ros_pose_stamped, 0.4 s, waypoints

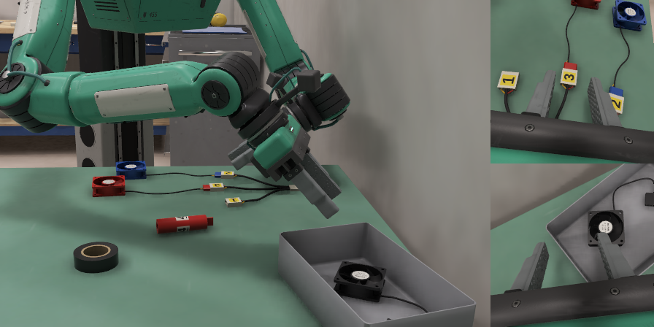R 763 -314 107, 59 35 -72, 49 -87 -2, 58. L 448 -147 60, -52 -64 -57, -77 64 -1, 39. Base. Camera 1173 -978 394, -62 73 -30, 76 65 2
right_pose: {position: {x: 0.7632, y: -0.3135, z: 0.1072}, orientation: {x: -0.899, y: -0.231, z: -0.357, w: 0.105}}
right_gripper: {position: 0.0583}
left_pose: {position: {x: 0.4482, y: -0.1466, z: 0.0601}, orientation: {x: 0.375, y: -0.802, z: 0.200, w: 0.419}}
left_gripper: {position: 0.0386}
base: {forward: 0.0000, left: 0.0000, turn_left: 0.000}

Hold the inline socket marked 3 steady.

right_pose: {position: {x: 0.6680, y: -0.2879, z: 0.1052}, orientation: {x: -0.829, y: -0.319, z: -0.423, w: 0.179}}
right_gripper: {position: 0.0483}
left_pose: {position: {x: 0.4482, y: -0.1467, z: 0.0600}, orientation: {x: 0.375, y: -0.802, z: 0.200, w: 0.419}}
base: {forward: 0.0002, left: 0.0001, turn_left: 0.000}
